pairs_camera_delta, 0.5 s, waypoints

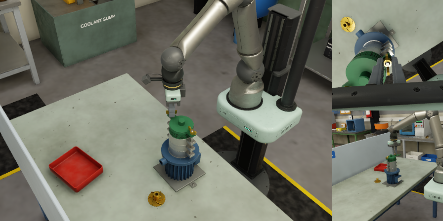R 19 5 1264, -1 75 66, -7 -66 74, 14. Base. Camera 1117, 1 -75 -66

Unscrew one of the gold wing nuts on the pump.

position x=+0 y=+1 z=+1 rotation rx=+0.2 ry=-24.2 rz=-21.4 grip=+36 | base forward=+0 left=+0 turn_left=+0.0
